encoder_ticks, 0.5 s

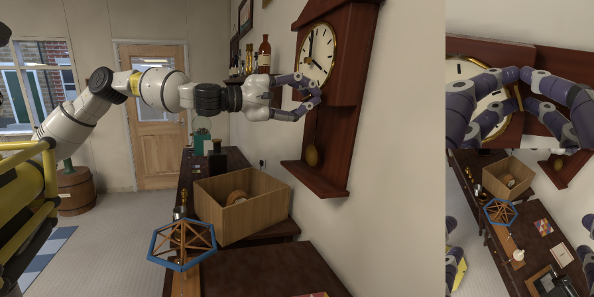R joints 35 111 37 116 -39 84 -99, 332 -412 1475, 64 47 -61, 74 -60 31, 202, tips 29 -117 235, 29 116 235, -29 116 235, -29 -116 235. L joints 136 -8 -131 64 -130 39 -68, 1051 -127 1445, 99 -16 1, -1 -11 -99, 0, tips 30 11 235, 29 -12 235, -29 -12 234, -29 18 235. Torso joints 527. Camera 568 -714 1479, 28 92 -29, 95 -30 -1
2441,3308,2467,3364,1607,2999,920,202,29,-117,235,29,116,235,-29,116,235,-29,-116,235,3594,1963,555,2773,566,2494,1271,0,30,11,235,29,-12,235,-29,-12,234,-29,18,235,527

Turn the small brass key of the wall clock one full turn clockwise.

2441,3309,2467,3363,1608,2999,920,202,29,-117,235,29,116,235,-29,116,235,-29,-116,235,3595,1961,557,2768,584,2495,1084,0,30,8,233,29,-9,234,-29,-9,233,-29,11,233,526
